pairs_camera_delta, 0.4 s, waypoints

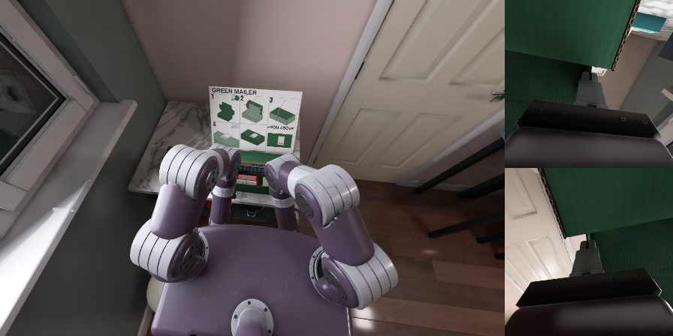R 162 35 836, 15 -82 55, -99 -15 6, 2. L -102 7 851, 8 -84 54, -100 -6 6, 2. Base. Camera 1645, 0 -51 -86

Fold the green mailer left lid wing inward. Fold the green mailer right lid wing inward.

R: position x=-2 y=-1 z=+0 rotation rx=-0.1 ry=-0.2 rz=-0.4 grip=+14 | L: position x=+2 y=+1 z=+1 rotation rx=-0.5 ry=+0.2 rz=+0.6 grip=-2 | base forward=+0 left=+0 turn_left=+0.0
